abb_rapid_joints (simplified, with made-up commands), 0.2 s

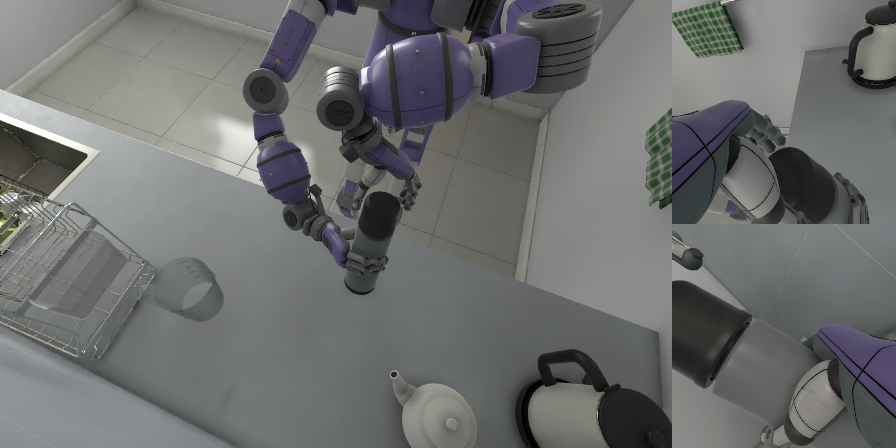R joints 70 16 -103 57 44 49 102, 487 119 164, -30 96 1, 92 28 28, 47, tips 15 13 125, 21 78 123, 4 71 125, -12 76 121. L joints 123 14 -113 89 104 -106 -166, 461 92 295, 29 2 -96, 50 -86 14, 86, tips 15 3 124, 21 -98 125, 4 -97 125, -12 -98 122. Torso joints 521. Camera 814 129 835, -45 -16 -88, -38 92 2
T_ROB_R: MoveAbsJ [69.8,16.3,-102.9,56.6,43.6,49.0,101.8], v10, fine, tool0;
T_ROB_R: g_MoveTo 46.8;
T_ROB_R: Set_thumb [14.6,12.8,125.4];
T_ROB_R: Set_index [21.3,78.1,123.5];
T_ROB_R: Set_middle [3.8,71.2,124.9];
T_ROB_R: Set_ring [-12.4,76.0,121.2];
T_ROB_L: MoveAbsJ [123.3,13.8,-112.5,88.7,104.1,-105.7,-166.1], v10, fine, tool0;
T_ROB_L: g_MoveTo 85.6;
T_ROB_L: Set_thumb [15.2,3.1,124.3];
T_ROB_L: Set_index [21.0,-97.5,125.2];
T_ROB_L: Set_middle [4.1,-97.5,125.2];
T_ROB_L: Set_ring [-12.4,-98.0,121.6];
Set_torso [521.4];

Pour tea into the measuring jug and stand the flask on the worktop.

T_ROB_R: MoveAbsJ [69.9,16.5,-103.0,57.0,43.6,48.6,101.5], v20, fine, tool0;
T_ROB_R: g_MoveTo 32.3;
T_ROB_R: Set_thumb [17.1,60.2,114.7];
T_ROB_R: Set_index [20.6,47.4,116.5];
T_ROB_R: Set_middle [4.2,51.8,117.2];
T_ROB_R: Set_ring [-12.3,66.1,119.6];
T_ROB_L: MoveAbsJ [121.7,12.9,-114.4,87.5,103.0,-103.3,-166.4], v100, fine, tool0;
T_ROB_L: g_MoveTo 85.8;
T_ROB_L: Set_thumb [15.1,3.4,124.2];
T_ROB_L: Set_index [21.0,-97.7,125.1];
T_ROB_L: Set_middle [4.1,-97.0,125.2];
T_ROB_L: Set_ring [-12.4,-97.8,121.6];
